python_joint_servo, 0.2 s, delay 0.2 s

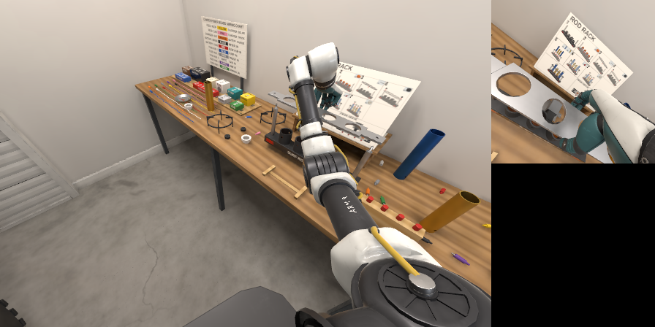R joints 60 34 67 -10 -104 44, 524 -593 305, 0 1 -100, 27 -96 -1, 64, tips 15 9 125, 23 88 125, 6 88 125, -10 42 56, -22 42 51. Torso joints 345. Base. Head -28 42. Camera 85 -45 650, 63 -35 -70, -47 -88 2
arm.servo_j([1.047, 0.595, 1.175, -0.167, -1.811, 0.766])
arm.gripper.move(0.064)
arm.move_thumb(0.015, 0.009, 0.125)
arm.move_index(0.023, 0.088, 0.125)
arm.move_middle(0.006, 0.088, 0.125)
arm.move_ring(-0.010, 0.042, 0.056)
arm.move_little(-0.022, 0.042, 0.051)
torso.move(0.345)
base.move(0.000, 0.000, 0.000)
head.move(-0.487, 0.733)

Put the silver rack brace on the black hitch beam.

arm.servo_j([1.038, 0.615, 1.074, -0.149, -1.697, 0.779])
arm.gripper.move(0.049)
arm.move_thumb(0.017, 0.039, 0.120)
arm.move_index(0.023, 0.073, 0.125)
arm.move_middle(0.006, 0.073, 0.122)
arm.move_ring(-0.011, 0.042, 0.056)
base.move(0.000, 0.000, 0.001)
